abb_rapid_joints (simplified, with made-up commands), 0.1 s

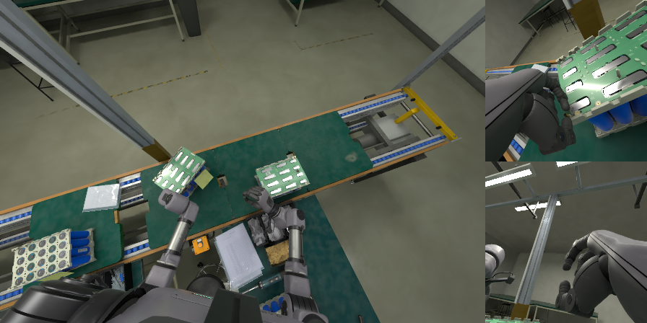R joints -11 -3 85 115 -75 -94, 335 34 1106, 18 95 -24, 37 16 92, 7, tips 16 31 108, 22 62 109, 5 43 74, -11 40 66, -27 38 59. L joints -22 3 95 -35 -69 91, 279 388 957, 1 -1 -100, -21 -98 1, 2, tips 16 -34 108, 22 -59 109, 5 -44 74, -11 -40 66, -27 -38 59. Torso joints 742. Base. Camera 215 11 1829, 36 7 -93, 20 -98 0
T_ROB_R: MoveAbsJ [-11.3,-3.2,84.9,114.6,-75.3,-94.3], v10, fine, tool0;
T_ROB_R: g_MoveTo 7.1;
T_ROB_R: Set_thumb [15.7,30.7,108.0];
T_ROB_R: Set_index [22.3,62.2,109.4];
T_ROB_R: Set_middle [5.0,43.3,74.0];
T_ROB_R: Set_ring [-11.3,39.8,65.6];
T_ROB_R: Set_little [-27.0,37.5,59.0];
T_ROB_L: MoveAbsJ [-21.5,3.1,94.8,-35.4,-69.1,91.0], v10, fine, tool0;
T_ROB_L: g_MoveTo 2.5;
T_ROB_L: Set_thumb [15.7,-33.8,108.4];
T_ROB_L: Set_index [22.0,-58.8,109.1];
T_ROB_L: Set_middle [5.0,-43.7,73.9];
T_ROB_L: Set_ring [-11.3,-40.0,65.9];
T_ROB_L: Set_little [-27.1,-37.9,59.1];
Set_torso [741.7];
Set_base [0.0,0.0,0.0];

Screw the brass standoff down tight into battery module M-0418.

T_ROB_R: g_MoveTo 7.3;
T_ROB_R: Set_thumb [16.1,31.3,108.5];
T_ROB_R: Set_index [22.3,62.7,108.9];
T_ROB_R: Set_middle [5.0,43.6,73.5];
T_ROB_R: Set_ring [-11.5,39.7,65.7];
T_ROB_R: Set_little [-27.3,37.4,59.1];
T_ROB_L: MoveAbsJ [-13.0,1.1,89.0,-34.1,-88.3,111.2], v400, fine, tool0;
T_ROB_L: g_MoveTo 2.7;
T_ROB_L: Set_thumb [15.8,-33.8,108.4];
T_ROB_L: Set_index [21.5,-58.1,109.0];
T_ROB_L: Set_middle [5.0,-43.8,73.4];
T_ROB_L: Set_ring [-11.5,-40.3,65.2];
T_ROB_L: Set_little [-27.2,-37.8,59.2];
Set_base [0.1,0.1,0.0];
